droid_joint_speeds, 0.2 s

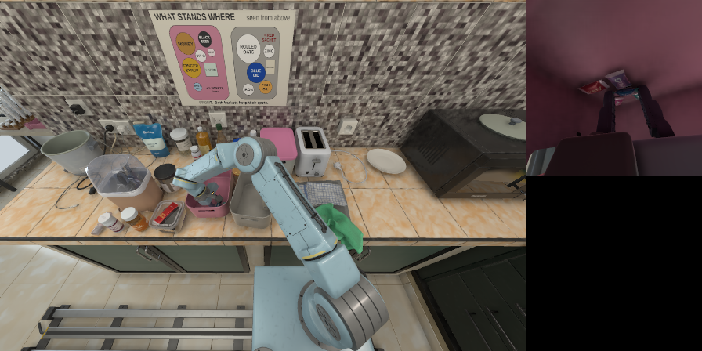R joints -29 65 40 80 -72 92 -23, 427 396 877, -9 -40 -91, 97 -23 0, 30. Torso joints 572. Base. Head 0 49. Camera 18 185 1557, 66 0 -75, 0 -100 0

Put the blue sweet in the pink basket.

[0.00, 0.00, 0.00, 0.00, 0.00, 0.00, 0.00, 0.44, 0.000, 0.000, 0.000, 0.00, 0.00, 0.00]
